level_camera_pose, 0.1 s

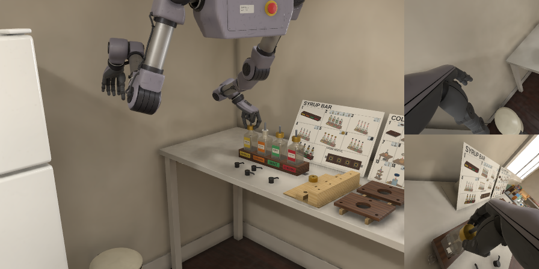R 223 540 1904, 0 100 1, 94 1 -34, 29, tips 15 24 124, 22 70 126, 5 67 125, -12 43 55, -28 40 51. L -350 307 1619, 0 100 0, 43 0 -90, 96, tips 15 12 123, 26 -105 124, 5 -106 125, -16 -106 122, -40 -102 103. Base. Camera 703, -1 29 96, 100 4 0
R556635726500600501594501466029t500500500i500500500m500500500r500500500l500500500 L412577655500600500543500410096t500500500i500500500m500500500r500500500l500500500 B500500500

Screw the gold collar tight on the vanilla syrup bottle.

R556635726500600500584500445014t504522494i499487497m500490497r500499500l500499500
